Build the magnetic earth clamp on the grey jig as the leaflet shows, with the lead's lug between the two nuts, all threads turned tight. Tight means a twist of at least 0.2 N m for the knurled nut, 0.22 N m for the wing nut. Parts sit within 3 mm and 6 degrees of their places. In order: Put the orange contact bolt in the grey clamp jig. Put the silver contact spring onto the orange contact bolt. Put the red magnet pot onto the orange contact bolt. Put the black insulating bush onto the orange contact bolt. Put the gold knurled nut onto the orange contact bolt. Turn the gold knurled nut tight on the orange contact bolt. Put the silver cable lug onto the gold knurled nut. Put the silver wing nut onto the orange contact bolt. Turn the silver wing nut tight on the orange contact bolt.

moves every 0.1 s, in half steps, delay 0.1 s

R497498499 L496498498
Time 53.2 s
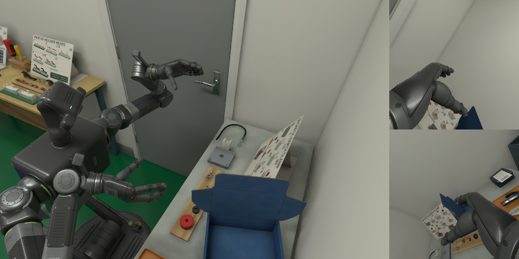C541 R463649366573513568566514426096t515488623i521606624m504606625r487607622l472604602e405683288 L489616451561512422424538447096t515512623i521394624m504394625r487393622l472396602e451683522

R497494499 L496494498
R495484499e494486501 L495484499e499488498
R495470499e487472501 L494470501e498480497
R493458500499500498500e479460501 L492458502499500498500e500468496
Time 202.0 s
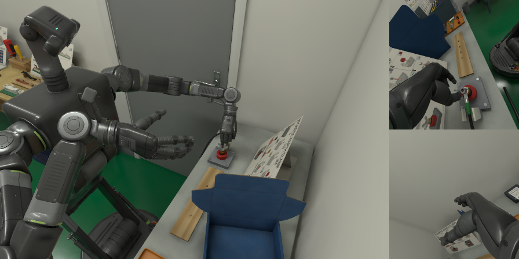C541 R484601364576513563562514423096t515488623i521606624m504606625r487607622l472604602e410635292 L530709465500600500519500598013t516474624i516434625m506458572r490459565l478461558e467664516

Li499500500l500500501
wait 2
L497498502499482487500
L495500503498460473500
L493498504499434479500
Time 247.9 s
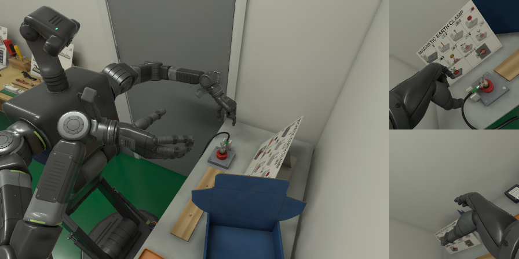C541 R484600364576513563562514423096t515488623i521606624m504606625r487607622l472604602e410635292 L534693485511599490420515559039t515491625i515416625m506457574r490459566l478461560e440655536

hold
hold
hold
hold
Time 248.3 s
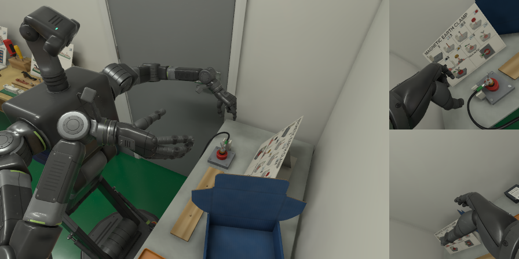C541 R484600364576513563562514423096t515488623i521606624m504606625r487607622l472604602e409635292 L535691488514598489421517559039t515491625i515416625m506457574r490459566l478461560e439656536

hold
hold
hold
hold
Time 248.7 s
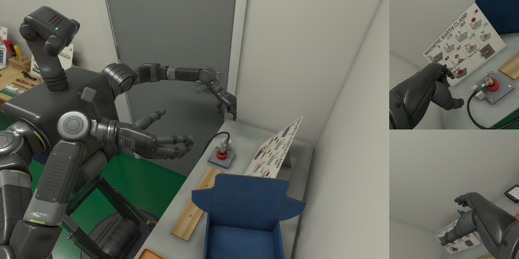C541 R484600364576513563562514423096t515488623i521606624m504606625r487607622l472604602e409635292 L535691488514599489421517559039t515491625i515416625m506457574r490459566l478461560e439656536

hold
hold
hold
hold
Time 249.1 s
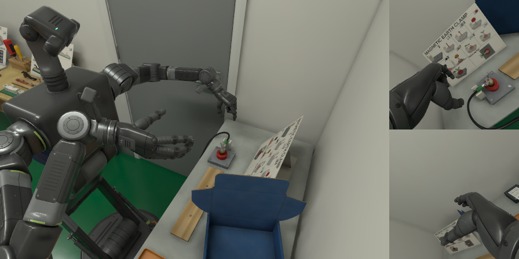C541 R484600364576513563562514423096t515488623i521606624m504606625r487607622l472604602e410635292 L535691488514599490421517559039t515491625i515416625m506457574r490459566l478461560e439656536

done
